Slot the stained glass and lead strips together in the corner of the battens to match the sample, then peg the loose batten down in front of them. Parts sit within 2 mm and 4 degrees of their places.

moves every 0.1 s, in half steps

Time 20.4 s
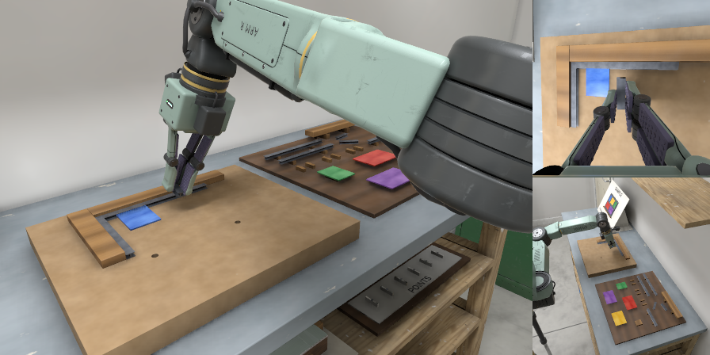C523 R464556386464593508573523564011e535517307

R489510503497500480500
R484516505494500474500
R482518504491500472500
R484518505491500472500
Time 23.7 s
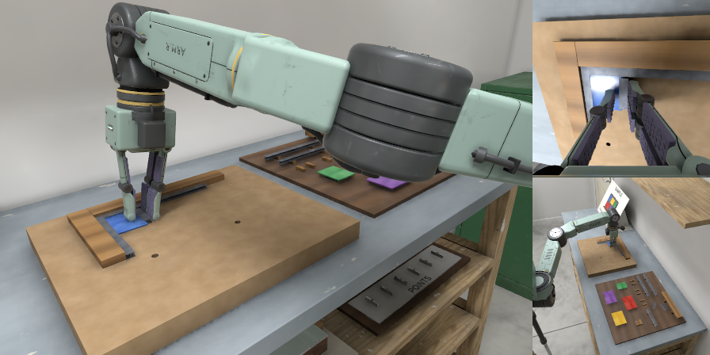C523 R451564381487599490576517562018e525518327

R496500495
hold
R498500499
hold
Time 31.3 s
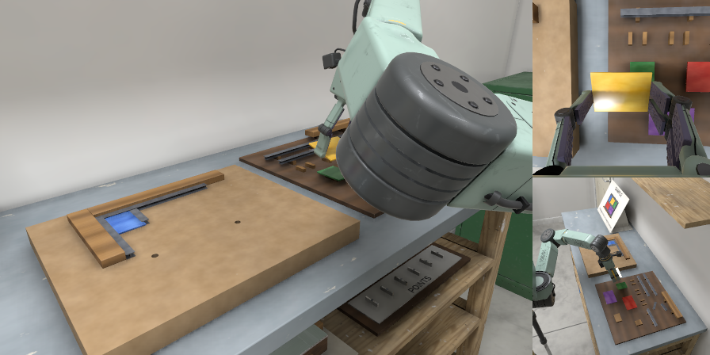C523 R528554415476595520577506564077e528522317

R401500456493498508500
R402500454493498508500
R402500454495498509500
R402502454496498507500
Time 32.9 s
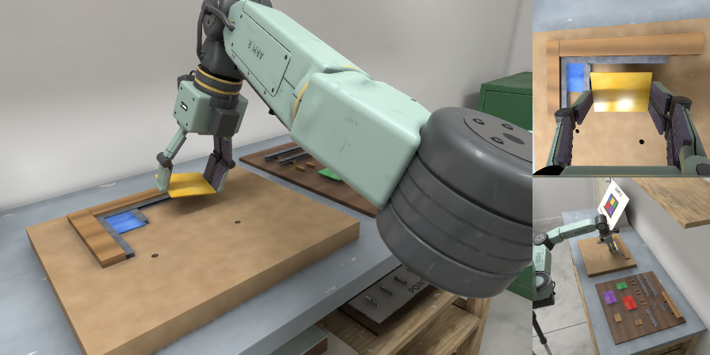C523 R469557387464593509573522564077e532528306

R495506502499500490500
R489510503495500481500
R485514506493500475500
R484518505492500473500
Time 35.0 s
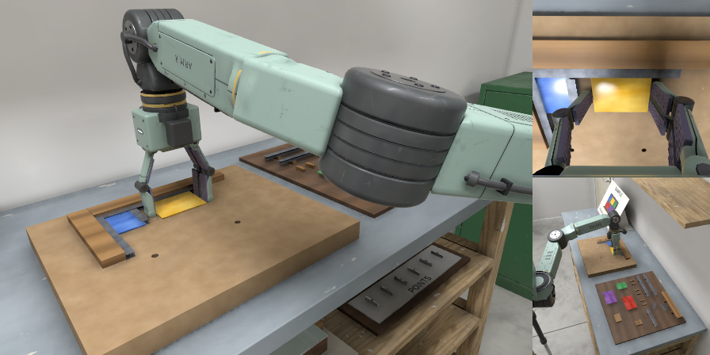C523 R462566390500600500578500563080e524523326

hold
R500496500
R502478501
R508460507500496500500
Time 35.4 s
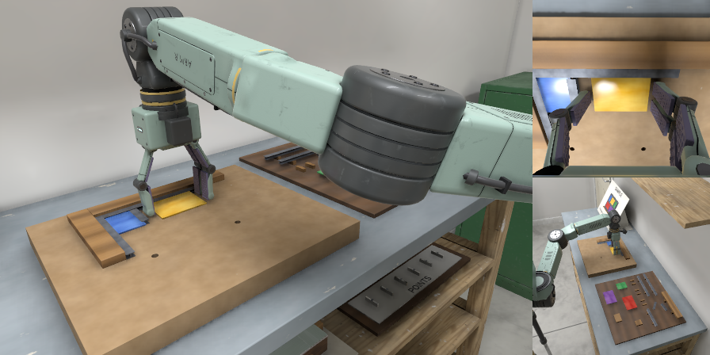C523 R462565391500600500578500563084e524522327

R527452525502490508500
R548456545506484515500
R561470555511482522500
R566484558513480526500
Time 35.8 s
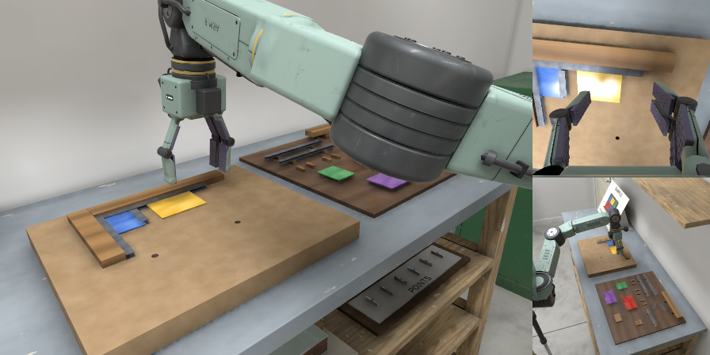C523 R472556399489599504570505571084e527516323

R566496558518482526500
R567500561519482522500
R571502565522482515500
R577500571521482507500e495500509
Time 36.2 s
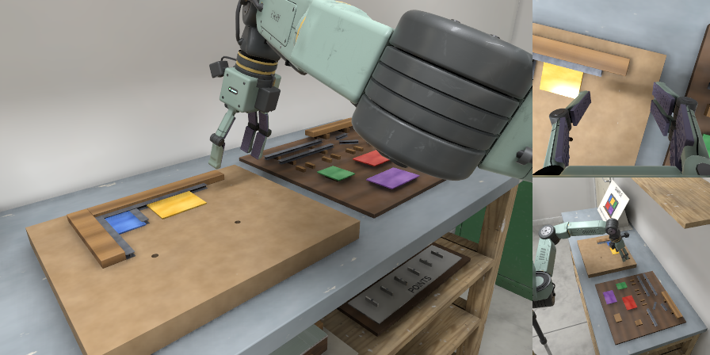C523 R487555413471595514558506581084e530514319

R576500573517480498500
R576500573514480492500
R575502574513482489500
R577500575513482489500
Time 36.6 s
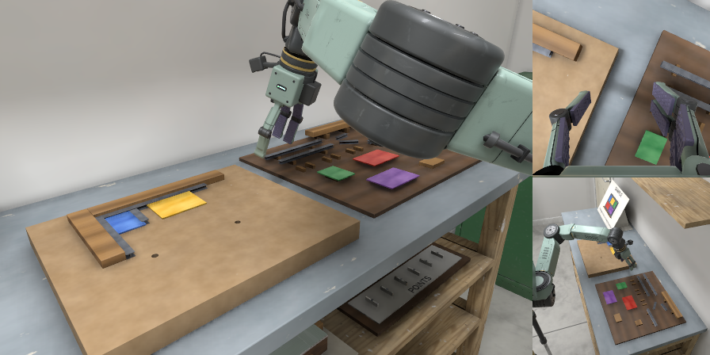C523 R504555429471593521545494589084e527512327

R576500573513482489500e481510558
R578500574513480489500e476526567
R575500574512480486500
R573500573511482488500
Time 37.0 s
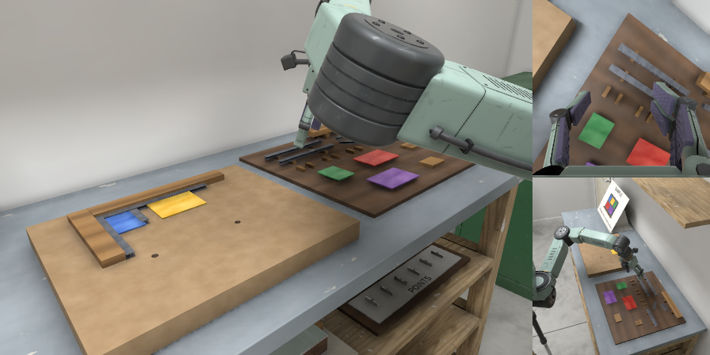C523 R520555445476594525530482594084e523514341

R577500575511482488500
R576500573511482488500
R575502574511482485500
R573506571511482485500
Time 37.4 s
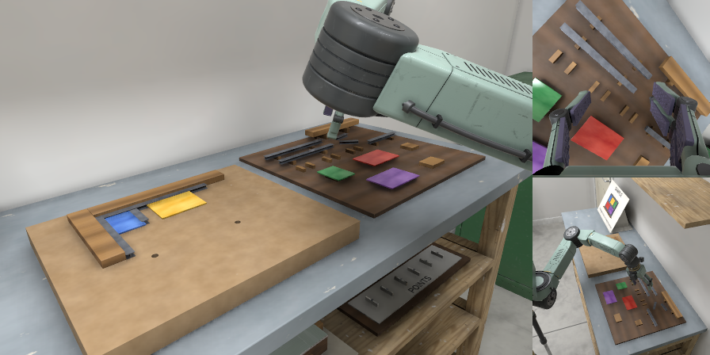C523 R537555462481594530514473595084e524511358

R572508568510482487500
R562506560508484491500
R545506546507488492500
R531504531504492493500
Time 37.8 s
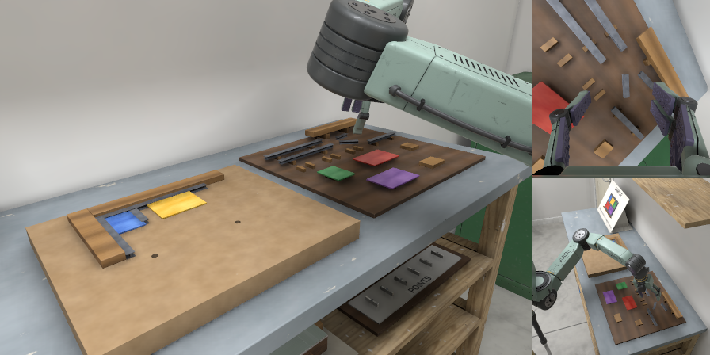C523 R551557475484593533500467594084e526510372

R516502516
hold
hold
hold
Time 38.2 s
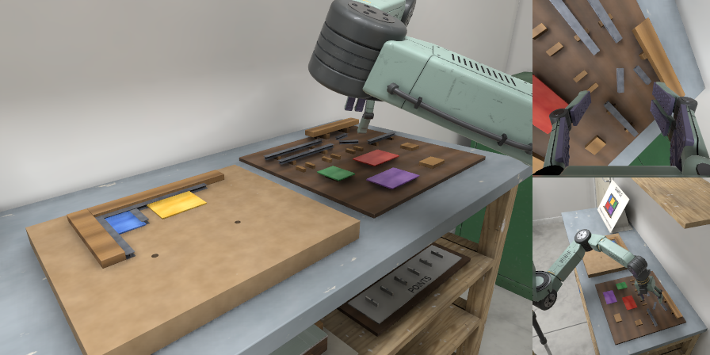C523 R553557477485593533498467594084e527510374

hold
R498508503495500497460
R495516509487500495460
R494522515482500492460
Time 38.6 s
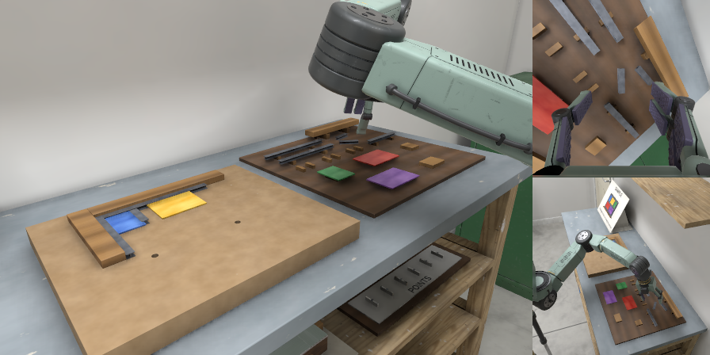C523 R553559478487595529498471596078e527511377

R494524515478500490460
R492524514476500489460
R492526514478500490460
R495524513480500491468
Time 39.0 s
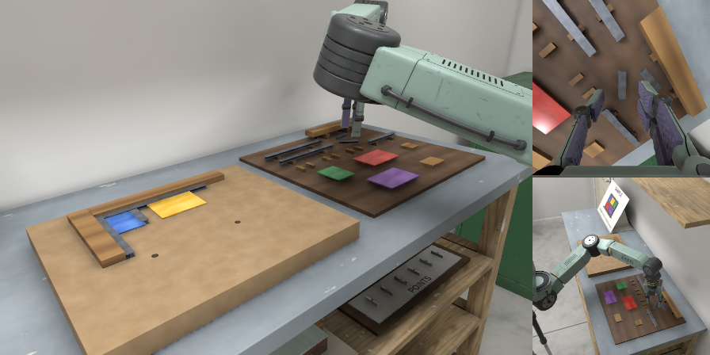C523 R551564481496599512496488599043e530514388

R497520510482500495500
R497518505487500495500
R498516503491500495500
R499516502
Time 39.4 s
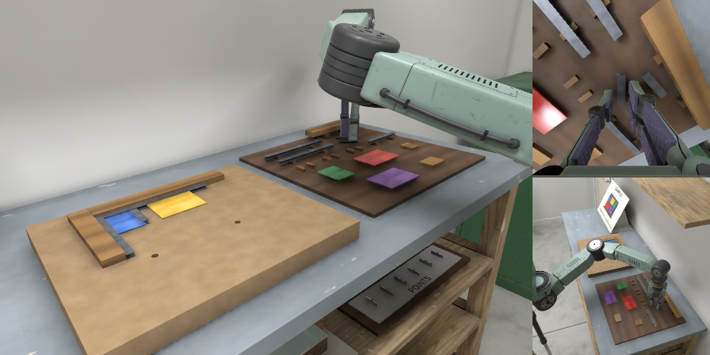C523 R550568483500600501496499600020e532517394

R500516500
R500510500
hold
R500500500
hold
R500500500500500500480
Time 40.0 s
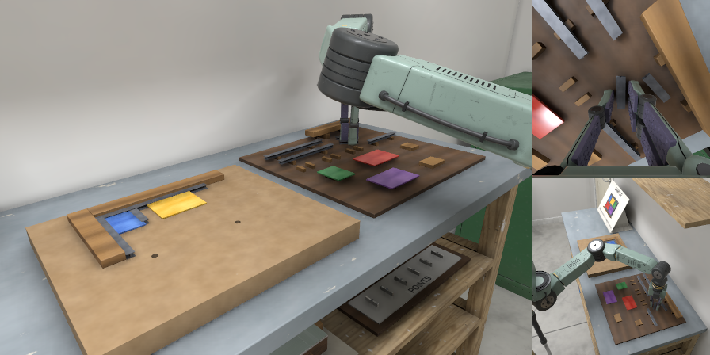C523 R551571483500600501496499600020e532518394

hold
hold
hold
hold
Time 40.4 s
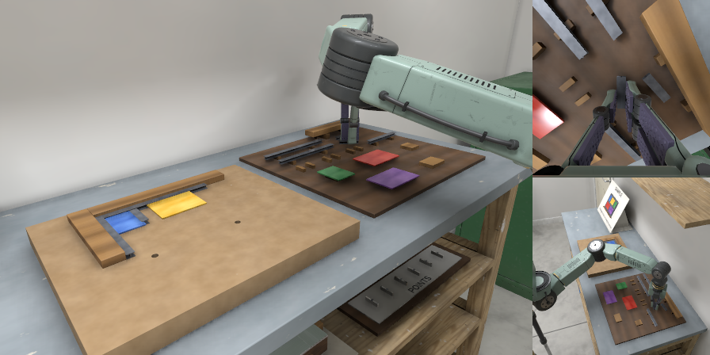C523 R551571483500600501496499600012e532518394

hold
hold
hold
R500496500
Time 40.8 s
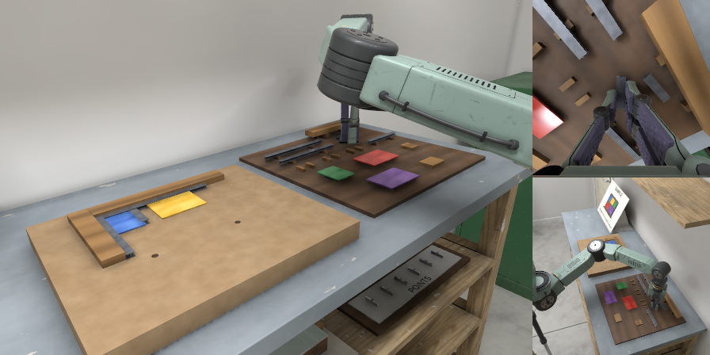C523 R551571483500600501496499600011e532518394

R498478499500502500500
R496458495502504501500
R486440480507512504500e493478471
R474432465513518510500
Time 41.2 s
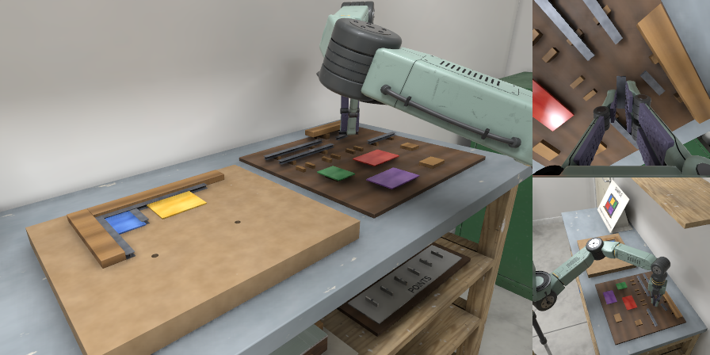C523 R549562481499600503500497600011e532515392

R460444450520520514500
R452468439522520517500
R446486433521520519500
R444494429518520521500
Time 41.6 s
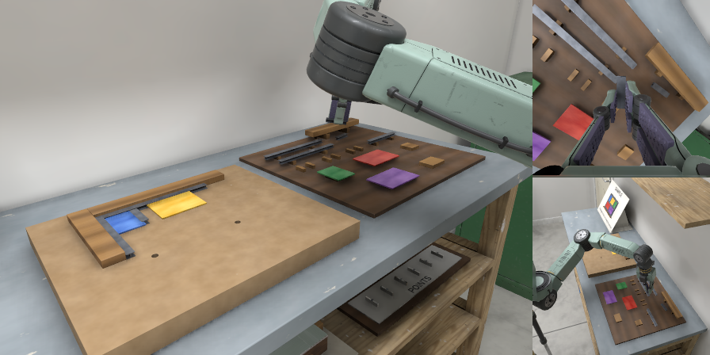C523 R540554470489598518515484597011e525511369

R441500425512520520500
R435502420504520521500e488518399
R432500421496520516500
R429500419489522515500
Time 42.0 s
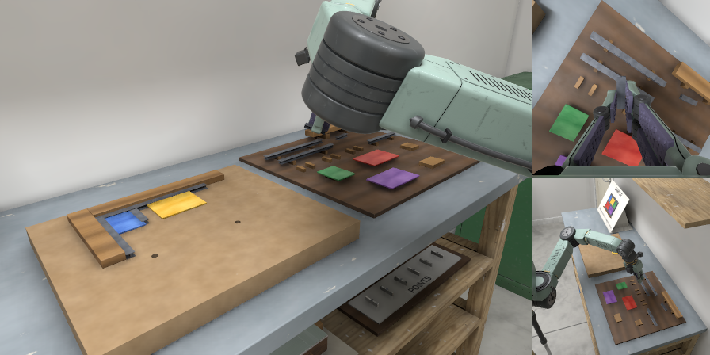C523 R527554453478593528533480592011e523514346

R432500421487522511500
R431502420487520511500
R431500420486520513500
R432500421484520512500
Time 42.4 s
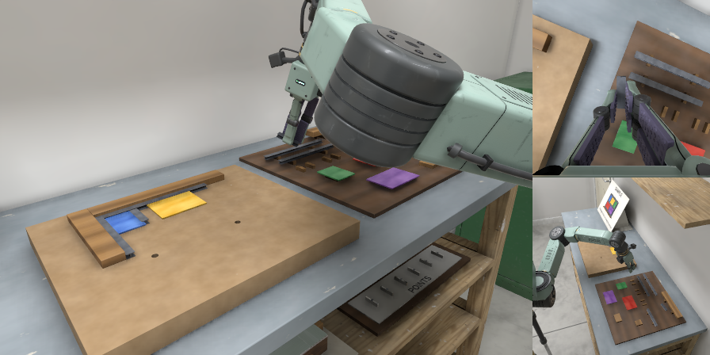C523 R509554433473593523551494586011e525516330

R431500420485520510500
R431502420485520510500
R429502419485522510500
R431504420485522510500
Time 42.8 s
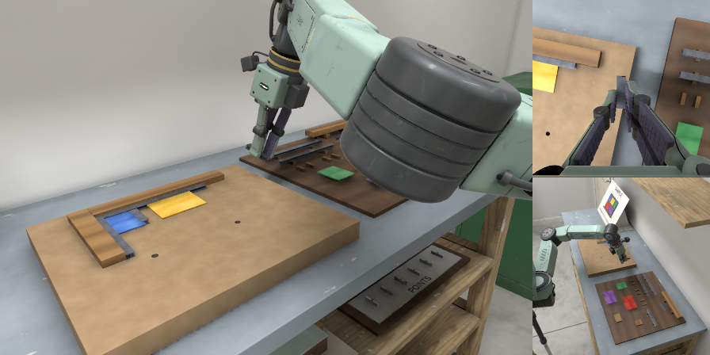C523 R496554417470594518563505578011e528518318

R435506424486520508500
R443506434487516507500
R457506450490512506500
R470504467494508503500
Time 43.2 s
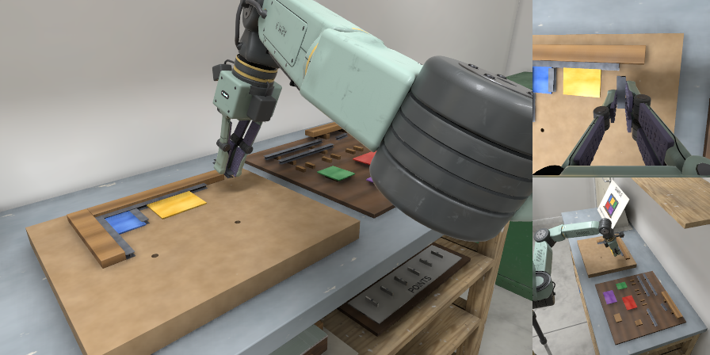C523 R481555400466593513573517566011e532521310

R487502483496504503500
hold
R500500500
hold
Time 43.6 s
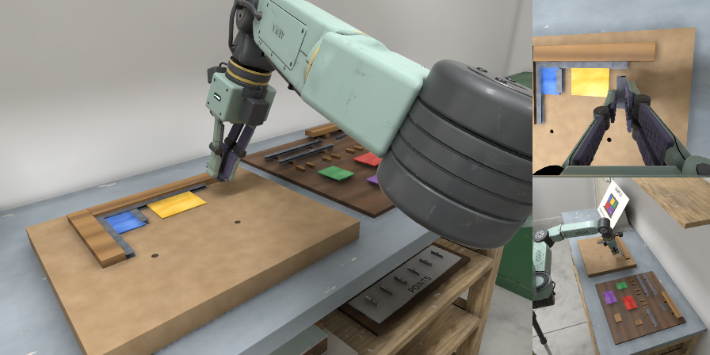C523 R480556398466593512574519564011e532521309

R499502502499500497500
R496506503496500491500
R491510504494500483500
R485514506492500477500
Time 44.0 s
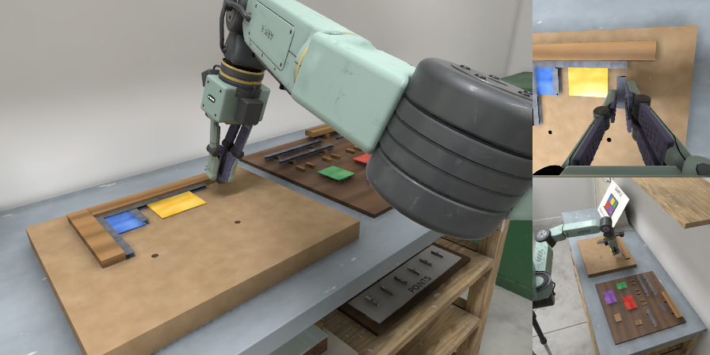C523 R478557399472596510575515564011e530521312

R484518505490500474500
R485520506491500472500
R490518506491500474500
R494516503491500479500
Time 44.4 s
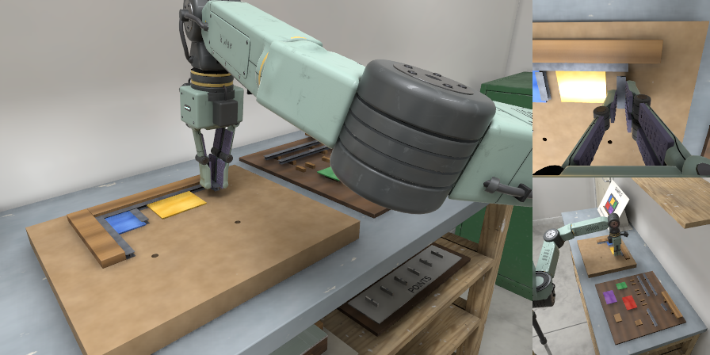C523 R475561400493600503577504563011e525522323

R495514502493500484500e492494530
R497516501e498492512
R500518500e501496498
Re502496497
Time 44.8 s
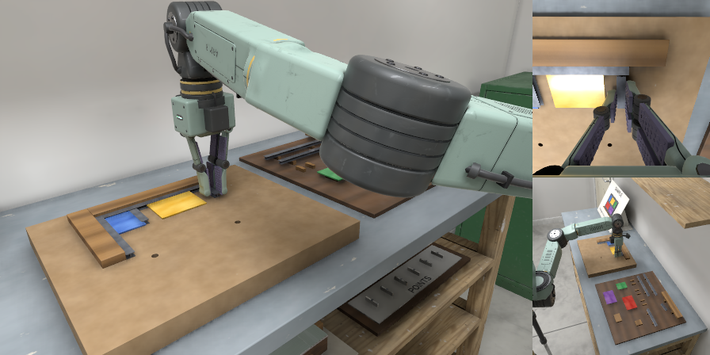C523 R475565400500600500578500563011e524521326

R500504500
hold
hold
R500502500501500498510
R500502500501500498507
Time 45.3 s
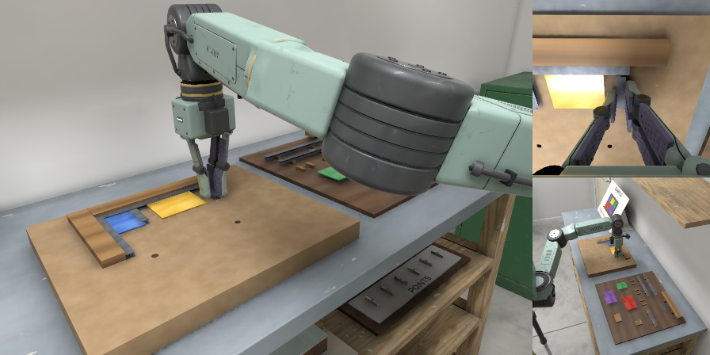C523 R475565400500600500578500563011e525520326

hold
hold
R499500502497500505500
R497498501491500511500
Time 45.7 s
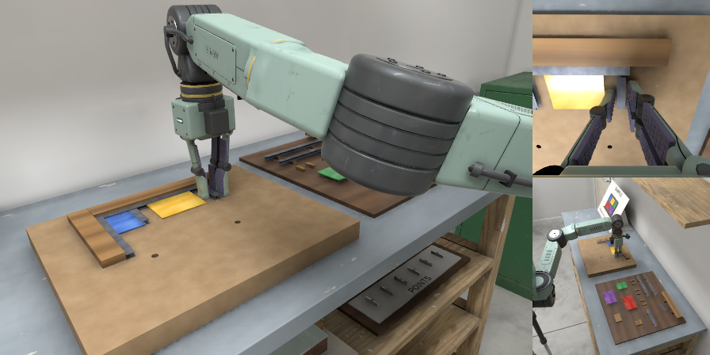C523 R475565400499600499578501563018e525520326

R498498499488500514500
R498498499488500514500
R499498497491500511500
R496498495493500508500
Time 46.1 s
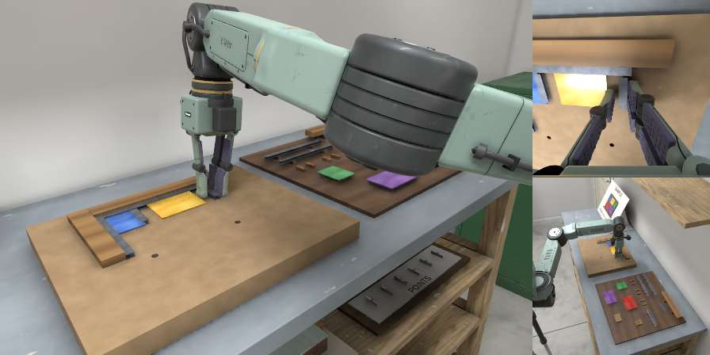C523 R474565400489599491577514562018e525517327

R489498491494500506500
R484500488
R479500484
R479500481
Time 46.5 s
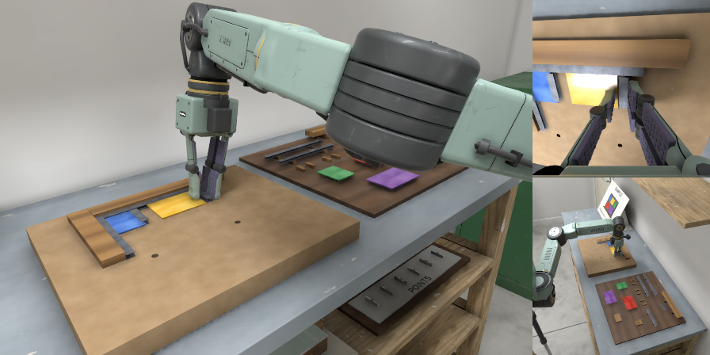C523 R471564397487598489577517562018e526516327

R479500484
R481502485
R484500488
R489500491
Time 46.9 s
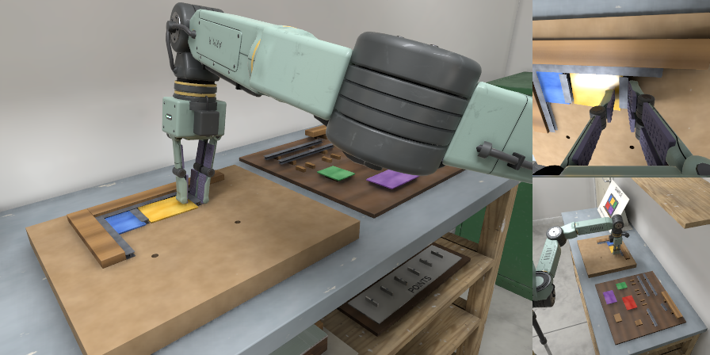C523 R467564394487599489577517562018e526517327

R491500492
R492500493
R493500496
hold
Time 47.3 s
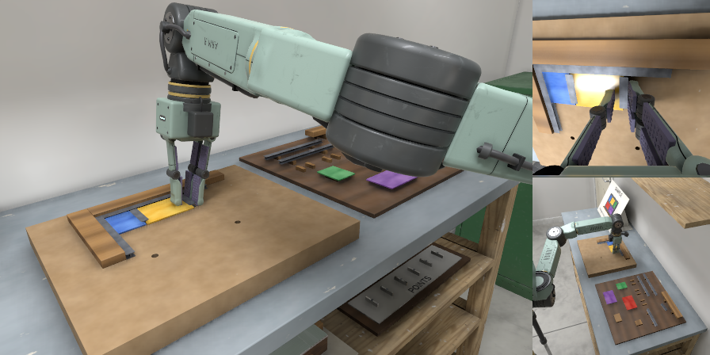C523 R465564393487599489577517562018e526517327

hold
hold
hold
hold
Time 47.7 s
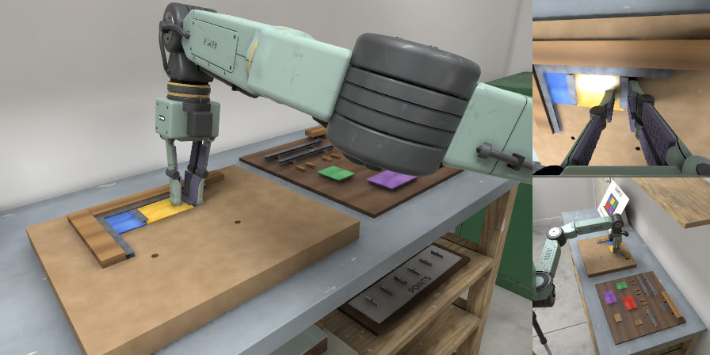C523 R465564393487599489576517562018e526517327

hold
hold
hold
hold
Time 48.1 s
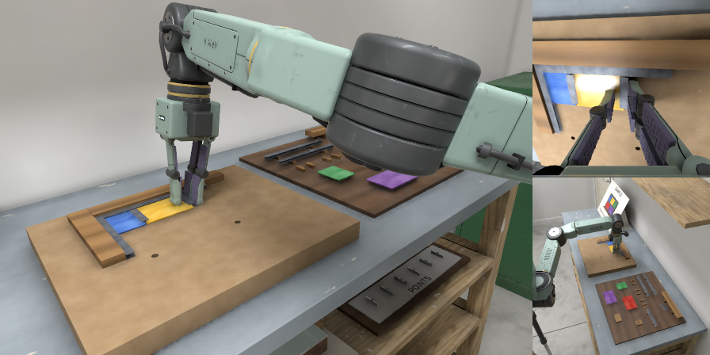C523 R465564393487598489576517562018e526517327

hold
hold
hold
R502500501500500500540
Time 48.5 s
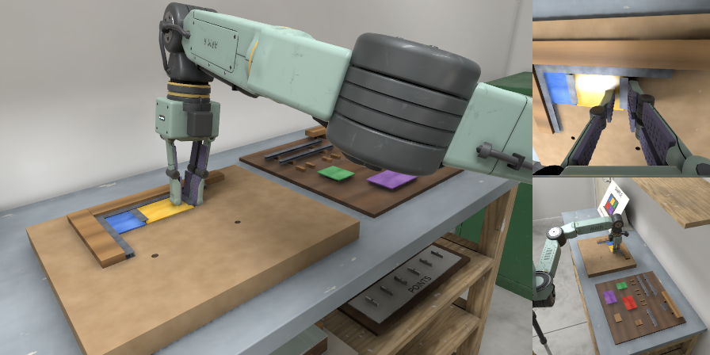C523 R465564393487598489576517562018e526517327

R505496503500500500540
R507480504500500500540
R510464506502500501540
R535460515504500505500
